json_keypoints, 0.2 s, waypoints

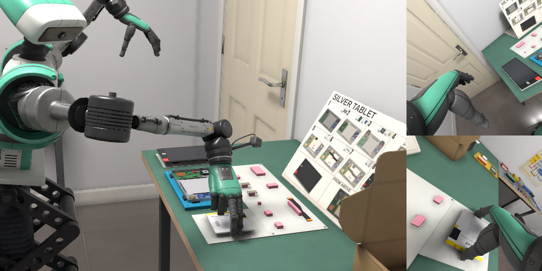R 504 -437 870, 0 0 -100, -6 -100 0, 94, tips 15 -7 124, 23 102 125, 6 102 125, -9 40 60, -20 40 55. L 400 208 1166, 0 0 -100, -100 0 0, 96, tips 15 12 123, 21 -106 124, 4 -106 125, -13 -107 122, -28 -104 102. Base. Camera 83 -1512 1494, 29 90 -33, 96 -29 3
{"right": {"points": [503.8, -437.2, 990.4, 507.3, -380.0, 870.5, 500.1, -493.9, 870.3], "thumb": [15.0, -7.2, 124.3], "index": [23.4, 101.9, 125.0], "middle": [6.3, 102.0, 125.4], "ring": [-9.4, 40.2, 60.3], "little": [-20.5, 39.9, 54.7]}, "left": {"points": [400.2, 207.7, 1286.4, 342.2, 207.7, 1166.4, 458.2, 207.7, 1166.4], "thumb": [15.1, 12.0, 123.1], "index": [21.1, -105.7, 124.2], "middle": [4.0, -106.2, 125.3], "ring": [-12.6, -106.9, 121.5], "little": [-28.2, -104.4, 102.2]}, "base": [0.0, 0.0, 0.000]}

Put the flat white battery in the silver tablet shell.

{"right": {"points": [503.7, -437.0, 990.2, 506.8, -387.2, 870.2, 500.5, -486.6, 870.1], "thumb": [15.1, 3.1, 126.4], "index": [23.8, 97.3, 126.9], "middle": [6.3, 97.9, 126.0], "ring": [-9.5, 41.1, 57.4], "little": [-20.4, 39.8, 52.9]}, "left": {"points": [400.1, 207.8, 1286.5, 342.1, 207.7, 1166.4, 458.1, 207.7, 1166.5]}, "base": [0.1, 0.0, 0.000]}
